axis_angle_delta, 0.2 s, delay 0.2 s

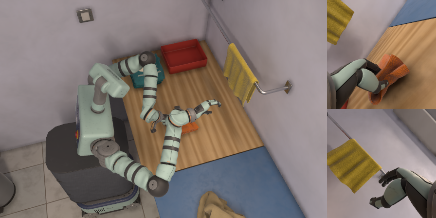R 640 -181 1172, 78 13 -61, 61 10 79, 42, tips 13 12 105, 18 67 105, 4 67 105. L 465 -35 863, 10 12 -99, -99 -6 -11, 7, tips 14 -34 102, 18 -54 105, 4 -55 105. Base. Camera 249 -884 2265, 12 56 -82, 98 -22 0

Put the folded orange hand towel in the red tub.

right position: 0.0 0.0 -0.1; gripper: 4.2; thumb: 0.0 -0.1 -0.1; index: 0.0 0.0 0.0; middle: 0.0 0.0 0.0
left position: 1.4 0.4 3.1; rotation: -0.16 -0.99 0.00 0.7; gripper: 0.0; thumb: 0.1 -1.7 -0.8; index: -0.1 1.4 -0.5; middle: 0.0 0.7 -0.3
base: 0.0 0.0 0.0
